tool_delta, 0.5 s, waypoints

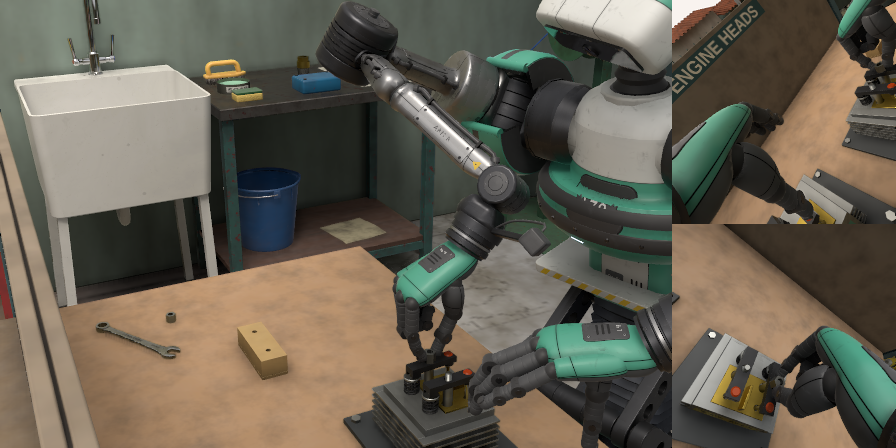R 107 529 864, 0 100 0, -94 0 -35, 1, tips 12 34 124, 17 56 125, 6 44 68, -10 40 60, -21 39 54. L 188 476 652, -35 94 5, 91 35 -22, 96, tips 15 12 123, 21 -106 124, 4 -106 125, -13 -107 122, -28 -104 102. Base. Camera 1441, -1 38 92, 100 2 0

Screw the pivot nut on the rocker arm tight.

R499500499500500539499t509536481i506465479m500500496r500501497l500501497 L500500500 B500500500
